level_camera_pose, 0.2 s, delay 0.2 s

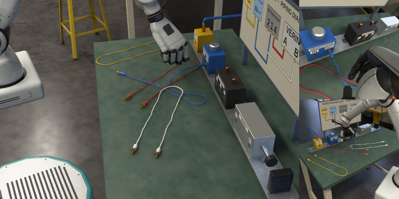R 65 846 1455, -2 96 28, 67 22 -71, 8, tips 25 46 155, 25 88 157, 9 62 105, -14 57 94, -31 55 84. Base. Camera 1778, -2 58 81, 100 4 0
R516712614498596528567522429008t500500500i500500500m500500500r500500500l500500500 B500500500

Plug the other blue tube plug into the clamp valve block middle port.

R504711614483595526591525467008t500499500
